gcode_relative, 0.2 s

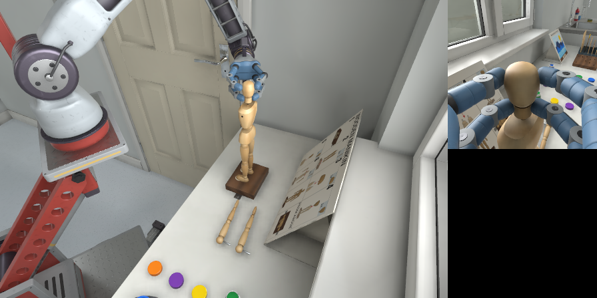R 625 -191 374, -48 -87 -13, -88 48 2, 28, tips 19 -22 146, 18 22 146, -18 15 146, -18 -16 146. Base. Camera 255 -751 774, 33 66 -67, 86 -50 -7

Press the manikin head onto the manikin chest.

G91 G1 X0.0 Y0.0 Z-1.2 A0.0 B0.0 C0.0 S12.4
M100 (thumb) 0.1 1.9 -0.5
M100 (index) 0.5 -4.0 -0.7
M100 (middle) 0.5 -3.6 -1.5
M100 (ring) 0.5 2.9 -1.4
